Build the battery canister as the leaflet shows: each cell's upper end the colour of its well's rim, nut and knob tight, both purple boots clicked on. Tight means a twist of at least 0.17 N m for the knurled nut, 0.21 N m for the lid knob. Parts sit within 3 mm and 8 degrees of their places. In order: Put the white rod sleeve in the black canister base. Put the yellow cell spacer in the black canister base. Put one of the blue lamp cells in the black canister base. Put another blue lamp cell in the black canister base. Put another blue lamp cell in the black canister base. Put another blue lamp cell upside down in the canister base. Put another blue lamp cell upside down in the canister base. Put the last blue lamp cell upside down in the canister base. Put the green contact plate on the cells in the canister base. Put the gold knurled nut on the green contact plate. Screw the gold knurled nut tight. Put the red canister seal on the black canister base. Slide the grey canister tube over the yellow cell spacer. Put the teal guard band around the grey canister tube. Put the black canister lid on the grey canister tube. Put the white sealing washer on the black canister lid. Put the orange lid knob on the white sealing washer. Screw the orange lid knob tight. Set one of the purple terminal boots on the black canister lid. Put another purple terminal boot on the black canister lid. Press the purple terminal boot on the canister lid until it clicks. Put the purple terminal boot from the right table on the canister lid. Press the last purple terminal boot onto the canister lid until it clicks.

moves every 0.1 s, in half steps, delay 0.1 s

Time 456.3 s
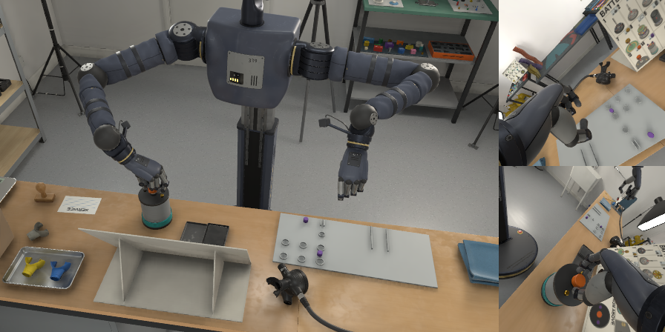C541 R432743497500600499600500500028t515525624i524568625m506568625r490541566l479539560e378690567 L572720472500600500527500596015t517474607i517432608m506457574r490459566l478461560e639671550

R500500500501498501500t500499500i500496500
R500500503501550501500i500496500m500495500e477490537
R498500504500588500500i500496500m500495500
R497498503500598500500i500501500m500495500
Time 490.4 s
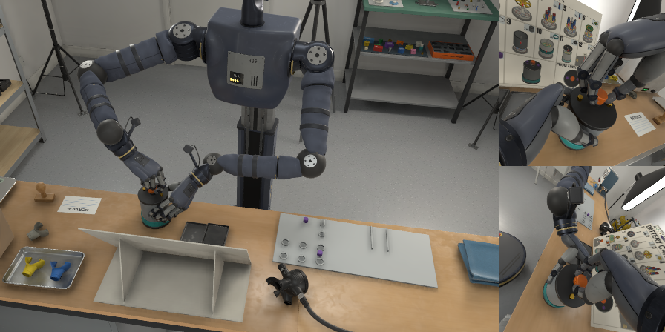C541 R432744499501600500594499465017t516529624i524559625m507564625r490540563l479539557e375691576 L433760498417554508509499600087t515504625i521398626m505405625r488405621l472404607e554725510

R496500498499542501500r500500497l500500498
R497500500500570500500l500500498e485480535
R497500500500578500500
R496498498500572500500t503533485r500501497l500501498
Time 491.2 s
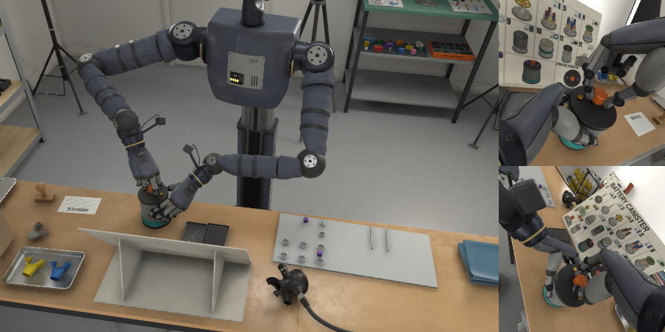C541 R432744499501600500555499416017t516530624i525559625m508564626r490541557l479540552e372689584 L433760498417554508509499600087t515503625i521398626m505405625r488405621l472404607e554725510

R496500501501534501500e503518506
R496500501501566501500
R496500501501580501500m497479490r500502499l500501500
R494498500500578500500
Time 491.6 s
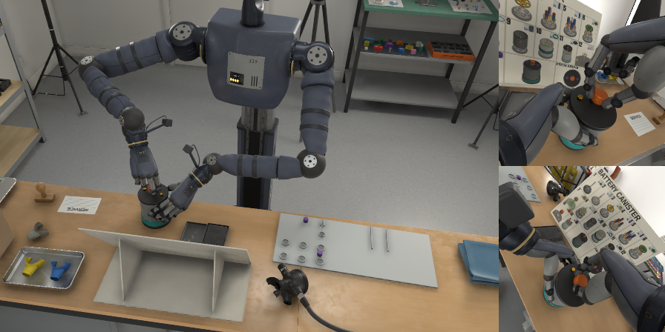C541 R432744499501600500532500405017t516530624i525559625m508565626r490542556l478541551e373692584 L433760498417554508510499600087t515504625i522398626m505405625r488405621l472404607e554726510

R493498501499550501500
hold
Lt498461499
hold
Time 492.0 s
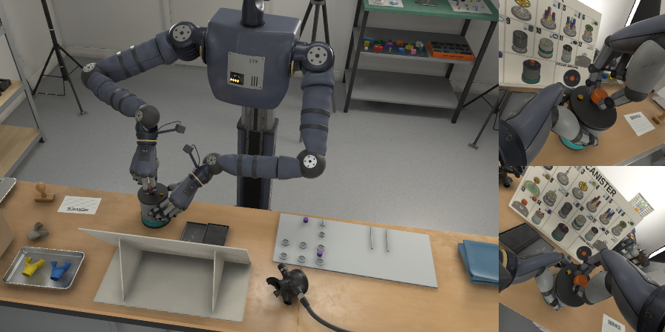C541 R432744498501600499495499400017t516530624i525559625m506564626r490543556l478542551e375696581 L433760498416554509510499600087t516504625i522398626m505405625r488405621l472404607e554726510

R496498501
R499500501500500500500
hold
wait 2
R500500500500500500500
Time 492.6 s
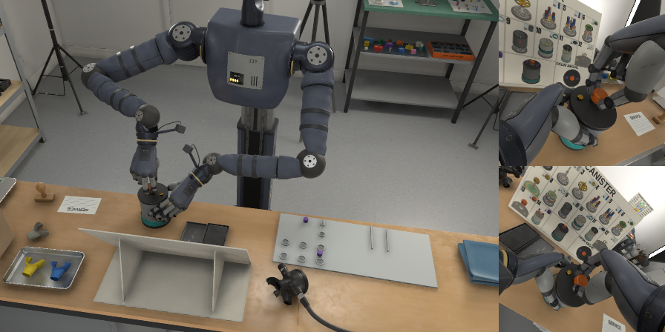C541 R432744498501600498495498400016t516530624i524559625m506564626r490543556l478542551e375696581 L433760498417554509510499600087t515504625i522399626m505405625r488405621l472404607e554726510

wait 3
Rt502531487i497485494m500480491
Rt500516495i498493497m500490496
Rt500499500i500501500m499500500
Rt500499500i500502500m499501500
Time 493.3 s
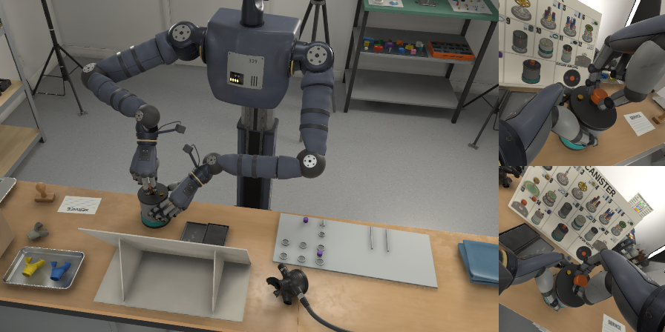C541 R432744498501600498495498400018t516529624i525559625m507564626r490543556l478542551e375696581 L433760498417554508510499600087t515504625i521399626m505405625r488405621l472404607e554726510

Rt500498500i500503500m499503500
Rt500498500i500503500m500504500
Rt500495500i500509500m500506500r500498502l500499502
Ri499508500m501503499r500499504l500499503
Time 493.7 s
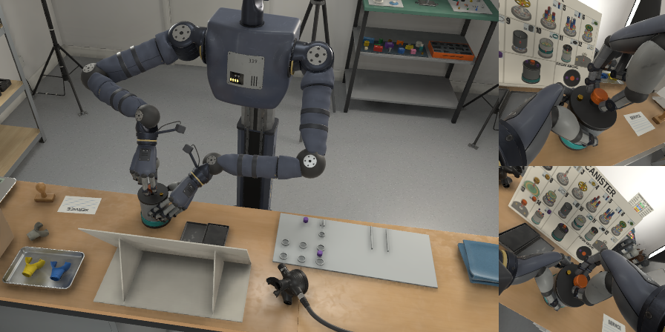C541 R432744498501600499495499400025t516526624i525563625m505568626r490543556l478542551e375696581 L433760498417554508510499600087t515504625i521399626m505405625r488405621l472404607e554726510

Rt500498500r500498507l501498505
Rl501499503
Rr500499503l501498504
R499498501501474501500r500500502
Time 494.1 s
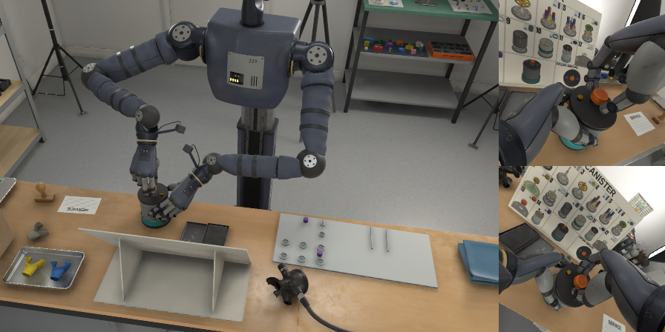C541 R432744498501600499495499400032t516523624i524571625m506570625r490541562l478540556e375696581 L433760498417554509510499600087t515504625i521399626m505405625r488405621l472404607e554726510

R497498503503436503500r500500502l501499503
R494498503501418501500r500500502l500500502e485460519
R496498501500418500500t499500500r500500502
R499496499499420499500
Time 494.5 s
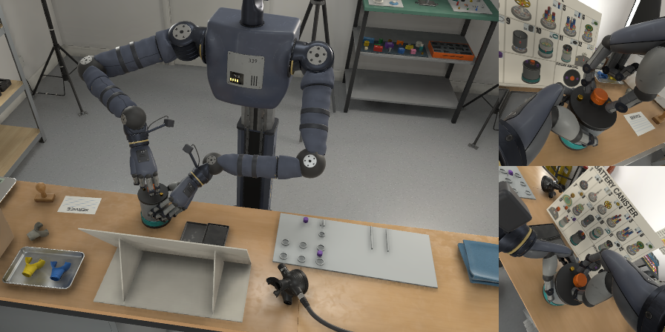C541 R431744499499600500541501409032t516523624i524571625m506570625r490541565l479539559e373691584 L433760498417554508510499600087t515504625i521399626m505405625r488405621l472404607e554725510

R501498499500420497500
R500500500499422499500
R499500499500418500500
R500500500500408500500
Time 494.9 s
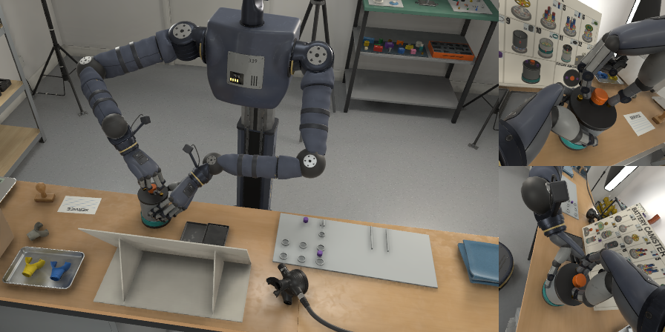C541 R431744499500600500586500448032t515523624i524571625m506570625r490541566l478539559e373690581 L433760498417554509510499600087t515504625i521399626m505405625r488405621l472404607e554725510

R500498500500402500500
R500500500500402500500
R501498499500424500500e532500437
R501500501500464500500
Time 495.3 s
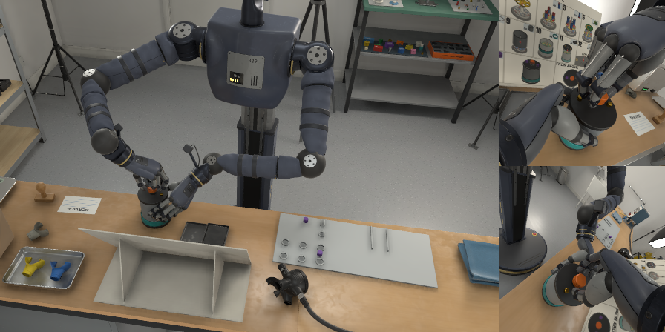C541 R431744499501600499599499517032t515523624i524571625m506570625r490541566l478539559e380693566 L433760498417554509510499600087t515504625i521399626m505405625r488405621l472404607e554725510

R500500503501490501500
hold
Rt500504500i500496500m500495500
hold
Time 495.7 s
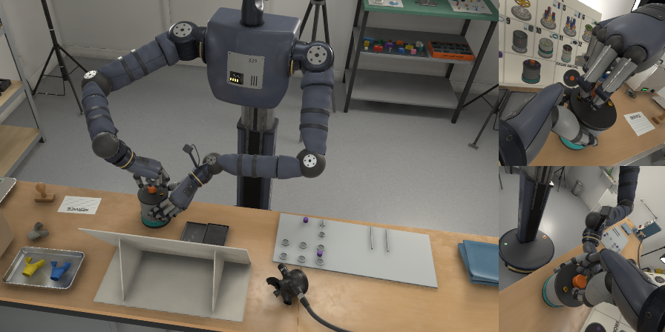C541 R431744499501600500596499526032t515523624i524571625m506570625r490541566l478539559e382692562 L433760498417554508510499600087t515504625i521399626m505405625r488405621l472404607e554725510

Ri500496500
Rt500499500i500496500m500495500
Ri500496500 Lt500461499i499517503
Ri500496500m500501500
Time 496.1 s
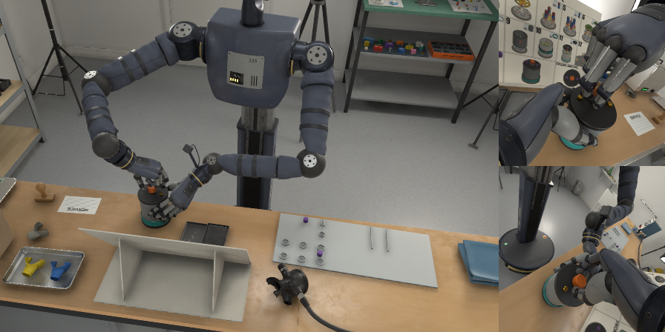C541 R431744499500600500597500526025t515525624i524565625m506565626r490541566l478539559e382692562 L433760498417554509510499600087t515504625i521399626m505405625r488405621l472404607e554725510

R499500499500520500500i500495500
R499502499500552500500
R499502501500574500500t501505499i499498499m500496499
R499502501499582501500t502518496i498492497m499490497r500500498l501500498
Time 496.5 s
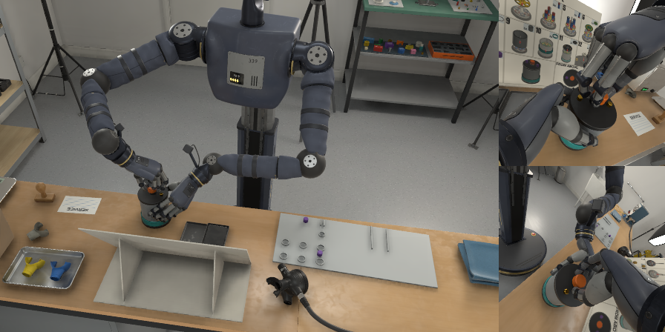C541 R431744499500600500600500500024t515525624i524562626m506566625r490541566l478539559e379693566 L433760498417554509510499600087t515504625i521398626m505405625r488405621l472404607e554725510

R500500500497564500500t503530490i497486495m499484494r500500497e476484548
R499498499499530499500t503533487i497483493m499482492l501501497
Rt503532486i497483493m499481491r500500497
Ri497483493r500500497l501500498
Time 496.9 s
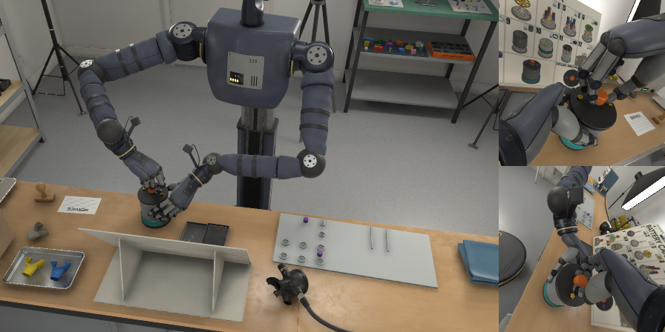C541 R431744499500600500593500464017t516530624i524560625m506564625r490541563l479539557e375690576 L433760498417554509510499600087t515504625i521398626m505405625r488405621l472404607e554726510

Rt503532486l500500498
R497498497499518501500r500500497l500500498
R497500497500552500500
R497500497500574500500t501531486r500501497l500501498
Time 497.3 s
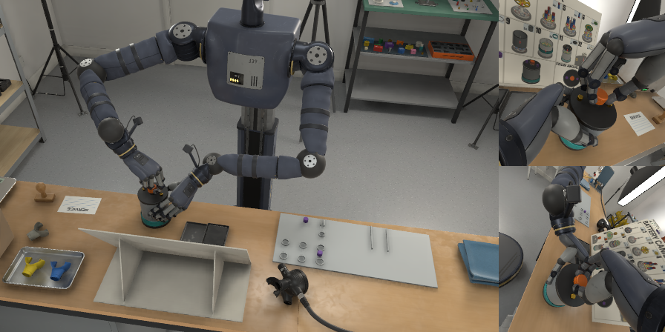C541 R431744499500600500589500454017t517530624i523560625m504564625r490541560l479540554e374690578 L433760498417554509510499600087t515504625i521398626m505405625r488405621l472404607e554726510

R496498498499578501500
R496498498499564501500
R496498498500532500500r500501498l500501498
hold
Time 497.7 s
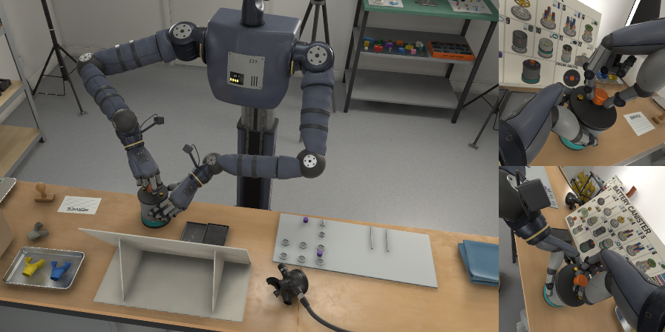C541 R432744499501600500556499417017t516530623i523560625m504564625r490542557l479541552e372689584 L433760498417554509510499600087t515504625i521398626m505405625r488405621l472404607e554726510

R496498498499502501500
hold
hold
R496498498501534501500t500531486m501481491r499501500e504524507
